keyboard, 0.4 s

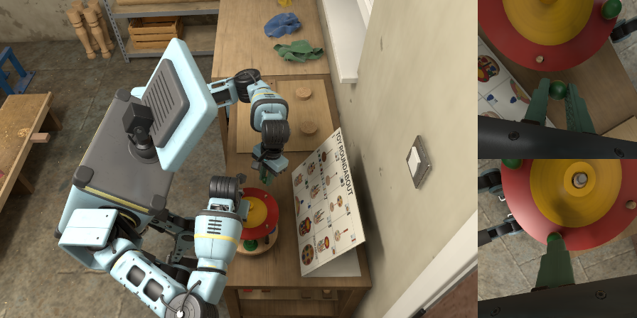R -84 987 541, 1 100 10, 97 1 -23, 0. L 26 986 693, -14 98 -11, -66 -1 75, 21. Base. Camera 1190, -5 78 62, 100 6 0

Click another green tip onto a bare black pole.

L> a1 f12 s34 e3 x21
